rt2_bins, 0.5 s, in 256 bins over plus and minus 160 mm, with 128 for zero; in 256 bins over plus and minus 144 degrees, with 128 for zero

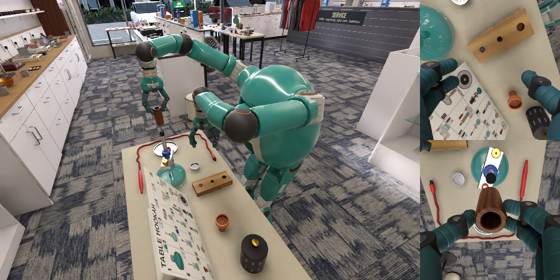R 522 -133 426, 1 2 -100, 100 -1 1, 28, tips 0 -23 145, 12 22 146, -12 21 147. L 362 1 270, 2 1 -100, -84 55 -1, 74, tips 0 46 146, 12 -45 146, -12 -45 147. Base. Camera 614 698 818, -30 -76 -58, -92 40 -4

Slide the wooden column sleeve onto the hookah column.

0 131 148 117 128 128 128 228 128 128 128 128 128 128 128 128 128 128 128 128 128 128 128 104 128 128 128 128 128 128 128 128 128 128 128 128
